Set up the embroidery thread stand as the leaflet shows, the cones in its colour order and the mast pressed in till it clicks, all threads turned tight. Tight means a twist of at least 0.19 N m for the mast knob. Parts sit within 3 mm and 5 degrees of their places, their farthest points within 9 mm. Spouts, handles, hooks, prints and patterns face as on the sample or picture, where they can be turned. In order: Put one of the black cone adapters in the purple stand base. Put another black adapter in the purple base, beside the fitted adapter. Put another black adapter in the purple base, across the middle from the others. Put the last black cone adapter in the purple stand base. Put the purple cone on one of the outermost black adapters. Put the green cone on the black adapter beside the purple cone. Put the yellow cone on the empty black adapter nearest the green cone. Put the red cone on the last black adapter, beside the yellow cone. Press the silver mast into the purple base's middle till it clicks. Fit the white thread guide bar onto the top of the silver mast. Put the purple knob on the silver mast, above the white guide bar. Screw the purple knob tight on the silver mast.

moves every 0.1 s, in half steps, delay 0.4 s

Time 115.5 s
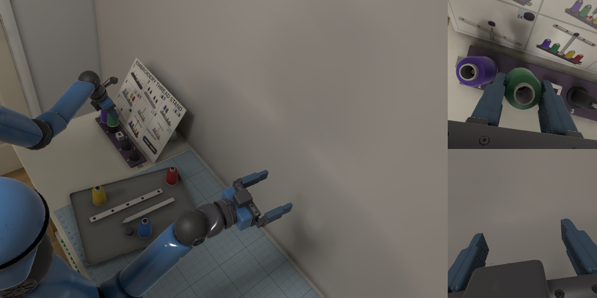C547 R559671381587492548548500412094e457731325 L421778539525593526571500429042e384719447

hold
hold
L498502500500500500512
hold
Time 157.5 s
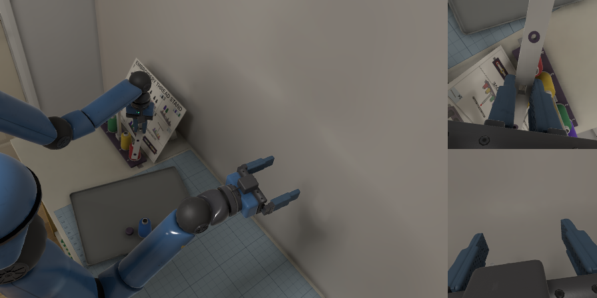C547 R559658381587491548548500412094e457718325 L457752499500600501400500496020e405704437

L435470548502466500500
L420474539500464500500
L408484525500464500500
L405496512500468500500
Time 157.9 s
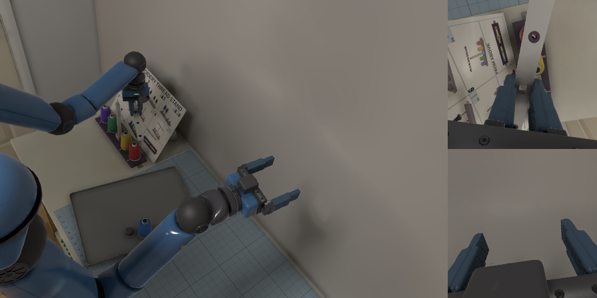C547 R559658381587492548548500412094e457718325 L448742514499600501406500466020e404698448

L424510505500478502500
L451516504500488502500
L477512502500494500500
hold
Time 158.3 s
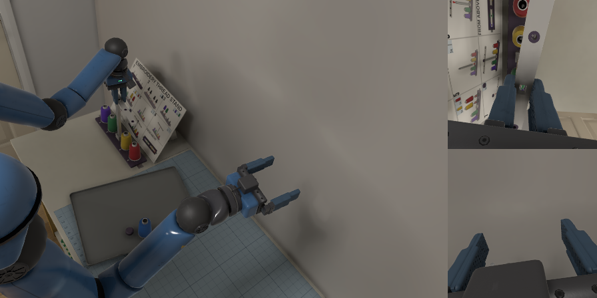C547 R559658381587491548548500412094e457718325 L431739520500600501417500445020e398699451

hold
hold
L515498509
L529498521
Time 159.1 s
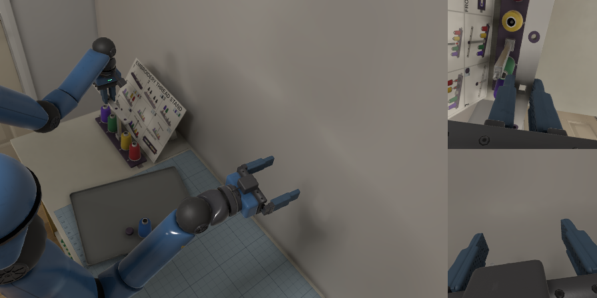C547 R559658381587491548548500412094e457718325 L424741522500600500422500438020e393701450

L500520500
L498516498
L498514500
L500514500
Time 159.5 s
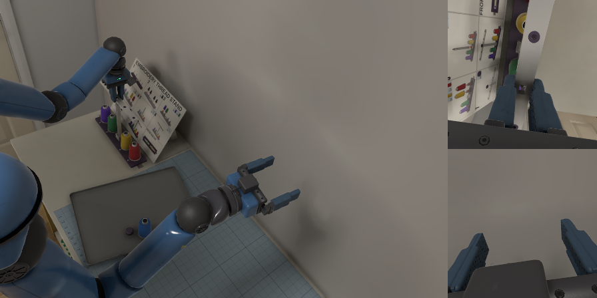C547 R559658381587492548548500412094e457718325 L431744527498600500422499437020e397696455

hold
hold
hold
hold
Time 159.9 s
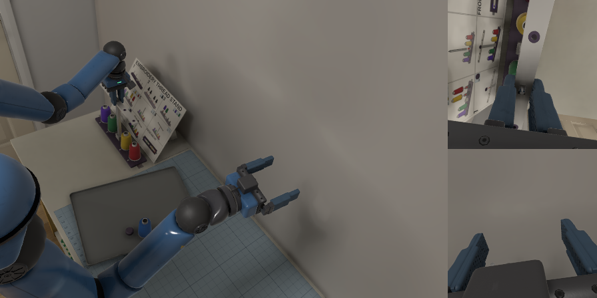C547 R559658381587491548548500412094e457718325 L430747527499600500422499437020e397696455

hold
hold
L500500498500500500512
hold
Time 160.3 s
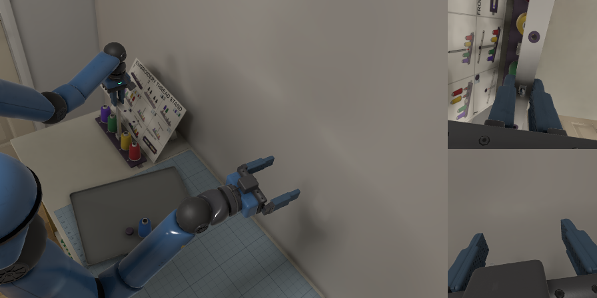C547 R559658381587492548548500412094e457718325 L430748527499600500422499437020e397696455

hold
hold
hold
hold
L500484500
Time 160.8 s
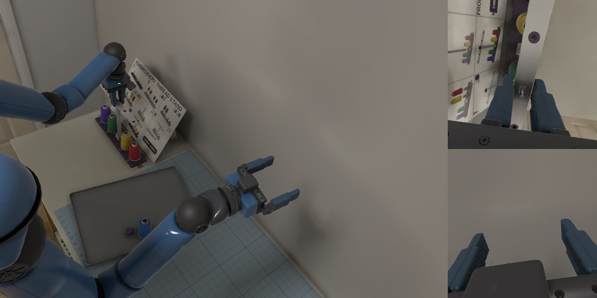C547 R559658381587491548548500412094e457718325 L430748526499600500422499438032e397696454

L504458501
L528452493
L565470479500496500500
L591496469500492500510
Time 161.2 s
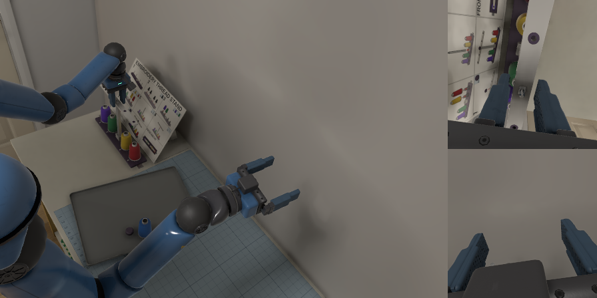C547 R559658381587491548548500412094e457718325 L430747526499600500422499438032e397696454

L599516464500492500500
L595530457500492500500
L582538445500490498500
L570540433500490498500
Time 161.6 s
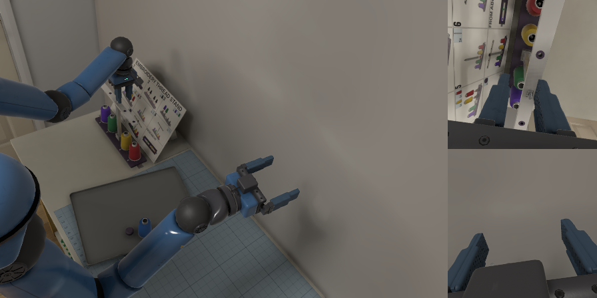C547 R559658381587491548548500412094e457718325 L443740523499600500424499435032e403693454

L558542423500490498500
L545544414500490500500
L536544411500488500500
L528546407500488498500
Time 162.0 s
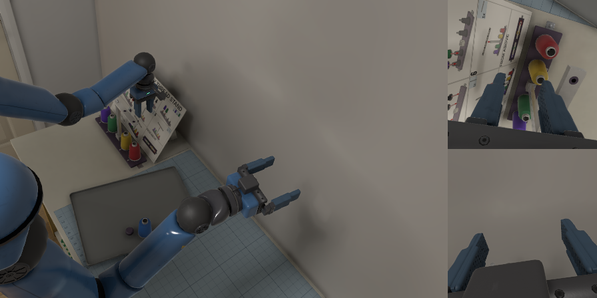C547 R559658381587492548548500412094e457718325 L462748511499600500429499430042e411693449

L522546404500488498500
L515544403498488500500
L507544402498488500500
L500544403500488500500
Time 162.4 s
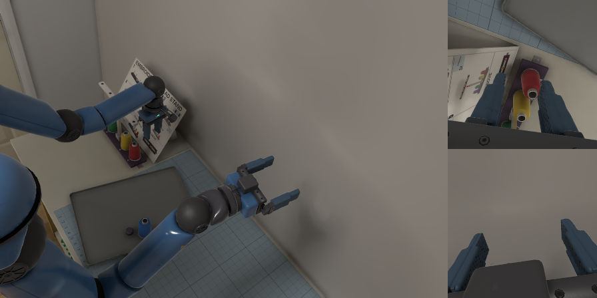C547 R559658381587491548548500412094e457718325 L470758492499600501435500424042e412701437

L494542402500488500500
L491540401500488498500
L485542400498490498500
L480540401498490500500
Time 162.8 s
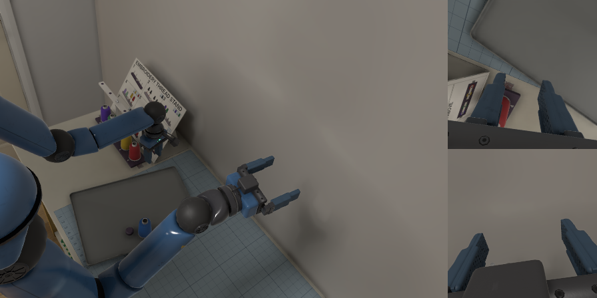C547 R559658381587491548548500412094e457718325 L472767473499600500441500419042e409707428

L476538403500490500500
L474538402500490500500
L474540402498490500500
L473540406498490500500
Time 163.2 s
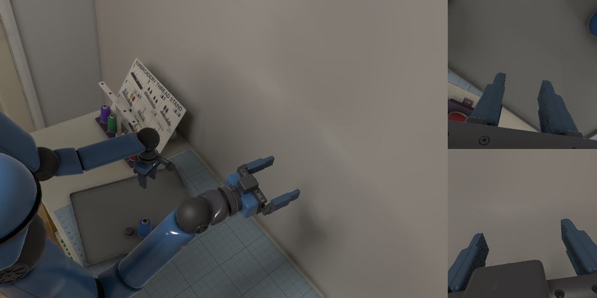C547 R559658381587491548548500412094e457718325 L470776451500600500449500414042e400714415

L475542408500492500500
L479542423500494500500
L484540449
L493530472498498500500
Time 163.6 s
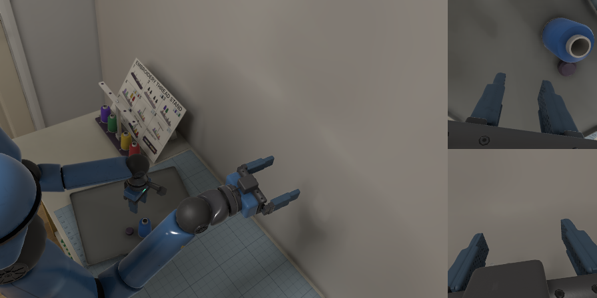C547 R559658381587491548548500412094e457718325 L464786427500600500456500410042e388718404

L498514489
hold
hold
hold
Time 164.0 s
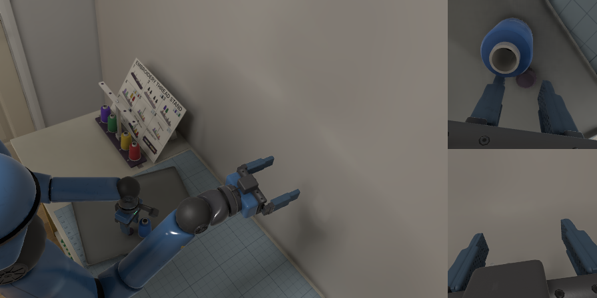C547 R559658381587491548548500412094e457718325 L460794414500600500459500409042e383719401

L500512500
L502522500
L502522500
L500518500
L498510500
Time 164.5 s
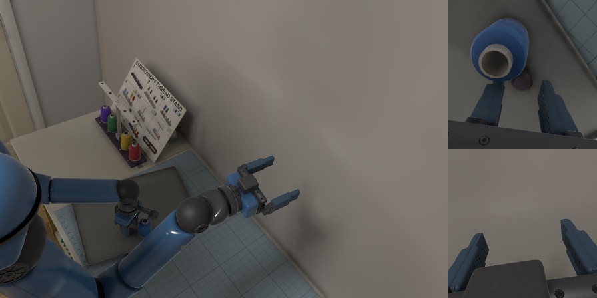C547 R559658381587491548548500412094e457718325 L460795414500600500459500409042e383719401

L500502500
hold
hold
L500500500500500500480
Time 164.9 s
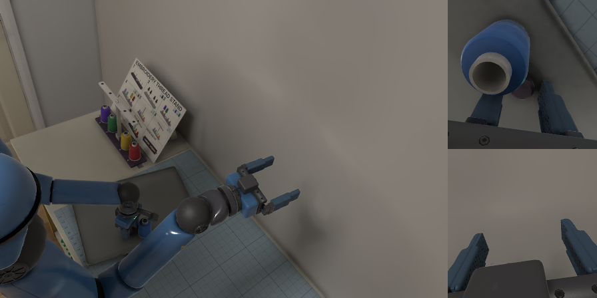C547 R559658381587492548548500412094e457718325 L460800414500600500459500409042e385719401

hold
hold
hold
hold
hold
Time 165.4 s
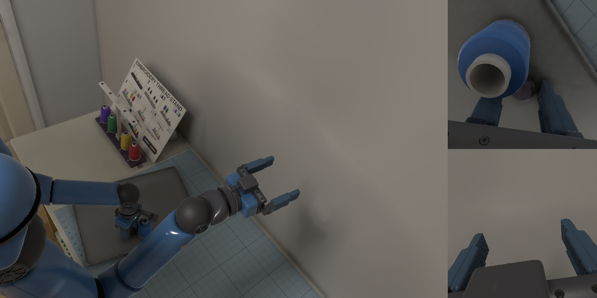C547 R559658381587491548548500412094e457718325 L461800414500600500459500409037e385719401

L497488504500500500492
L497466508500498500500
L493450527500492500500
L486444558500486500500
L478446579500480500500
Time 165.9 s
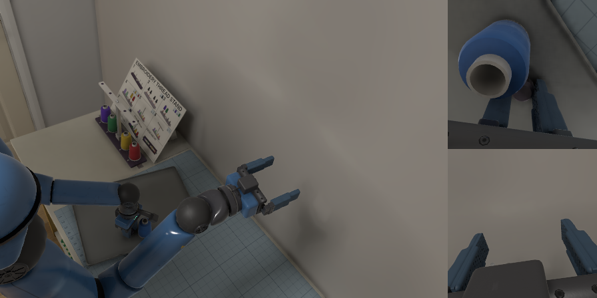C547 R559658381587491548548500412094e457718325 L461800414500600500459500409027e385719401

L475448587502476500500
L477450589502474500500
L478450592500474500500
L476450591500472502500
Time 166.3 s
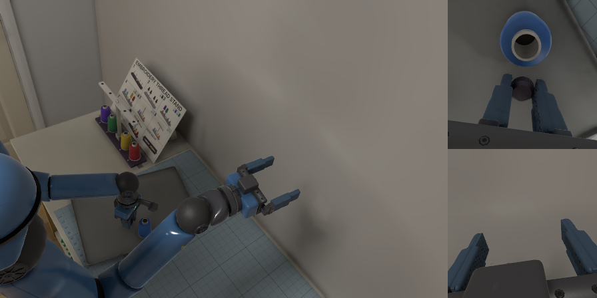C547 R559658381587491548548500412094e457718325 L459790421500600500465500407027e382720402

L476450591502470502500
L478450592502468500500
L476450591502468500500
L476450591502468500500
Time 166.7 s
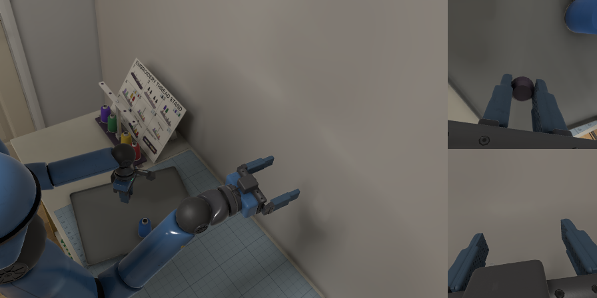C547 R559658381587491548548500412094e457718325 L453778443501600499486499401027e383719406

L476450591500466500500
L477450589500466502500
L477450589500468502500
L477450589500468500500
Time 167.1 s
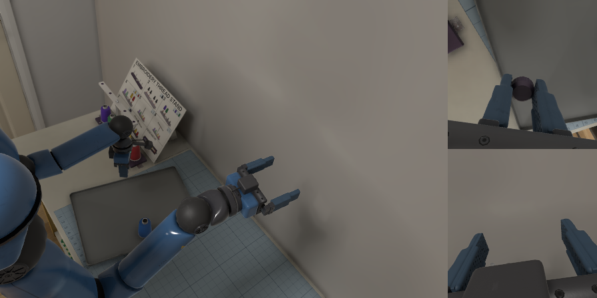C547 R559658381587491548548500412094e457718325 L447767463501600500510500400027e387718413

L477450589502468500500
L477450589502470500500
L477448589500472500500
L476450591500472500500
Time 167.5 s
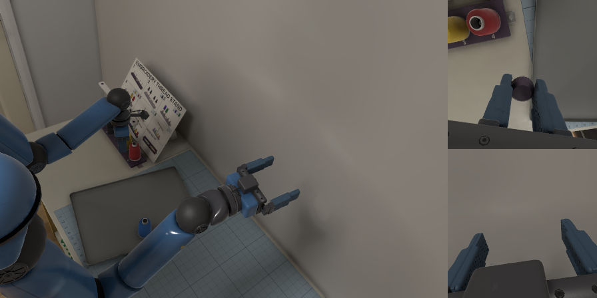C547 R559658381587491548548500412094e457718325 L443757481500600500532500405027e391715422

L476450591502474500500
L476458591502476500500
L476468593500480500500
L481490576500484500500
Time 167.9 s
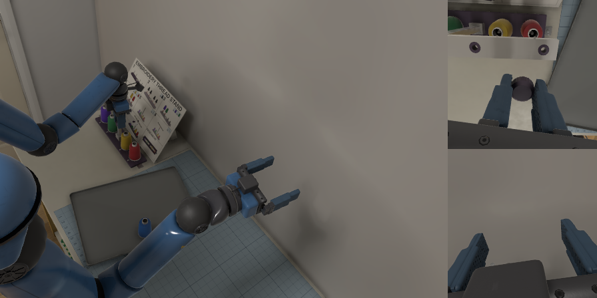C547 R559658381587491548548500412094e457718325 L437745503501600500555499416027e396706440

L488518545502490500500
L495528517
hold
L500502498
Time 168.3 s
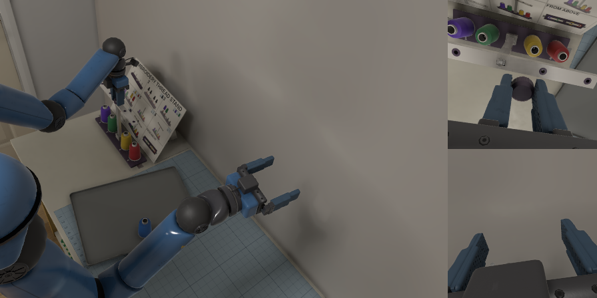C547 R559658381587491548548500412094e457718325 L432737521500600500567499426027e397698452

L500500498500500500500
hold
hold
L500504500
